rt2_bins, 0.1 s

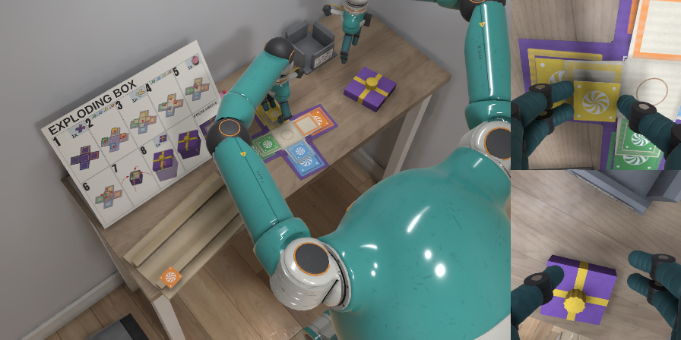R 600 -321 887, -1 -1 -100, 59 -80 0, 57, tips 0 -38 145, 12 37 146, -12 37 146. L 575 -58 818, 1 1 -100, -100 4 -1, 38, tips 0 28 146, 12 -27 147, -12 -27 147. Base. Camera -162 503 2021, 43 -29 -85, -56 -83 0

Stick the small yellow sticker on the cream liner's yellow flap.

0 128 128 128 128 128 128 138 128 128 128 128 128 128 128 128 128 128 128 128 128 128 128 182 128 128 128 128 128 128 128 128 128 128 128 128
